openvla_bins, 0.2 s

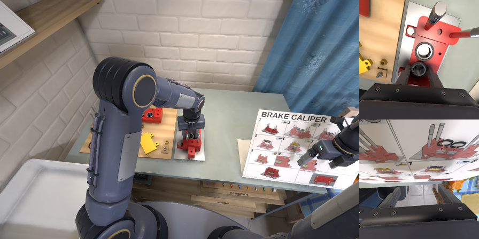R 493 158 568, 0 64 77, 100 6 -6, 100. L 49 73 748, 1 64 77, 99 -9 6, 46. Base. Head 12 50. Camera 1501, 0 -64 -77

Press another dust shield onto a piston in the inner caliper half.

128 128 128 128 128 128 232 128 128 128 128 128 128 141 128 128 128 128 128
